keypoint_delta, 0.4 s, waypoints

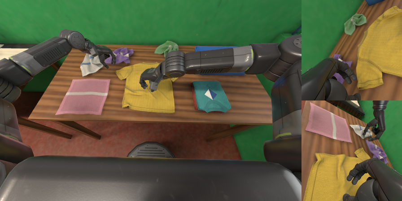R -11 447 334, 0 100 0, -81 0 59, 28, tips 15 25 124, 24 68 125, 6 68 125, -10 40 66, -22 39 59. L -250 452 517, 0 100 0, -63 0 -78, 28, tips 15 -25 125, 24 -69 125, 6 -68 125, -10 -40 66, -22 -40 59. Base. Camera 566, 0 87 50, 100 0 0

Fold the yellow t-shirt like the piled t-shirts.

R378548465509501522491501480t500500500i500500500m500500500r500500500l500500500 L514545534483500512515500488t500501500i500500500m500499500r500500500l500500500 B500500500
